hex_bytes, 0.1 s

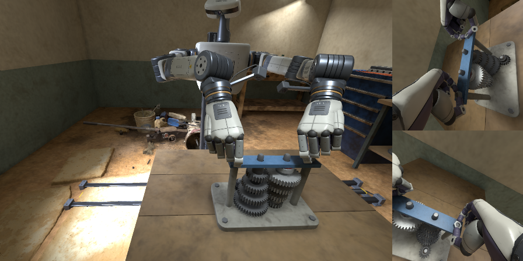R 96 232 330, 22 98 0, -3 0 -100, 6, tips 17 32 106, 18 61 108, 7 45 64, -11 43 56, -22 41 51. L 276 229 335, 21 96 -20, 70 0 71, 6, tips 19 -32 107, 18 -59 108, 7 -45 62, -10 -43 56, -22 -42 51. Base. Camera 386, 1 43 90, 100 -3 0

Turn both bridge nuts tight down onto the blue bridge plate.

800800800800800800FFF7FF80D7F37FF7F37F3800800800800800800800800800800800800800800800FFF800800800800800800800800800800800800800800800800800800
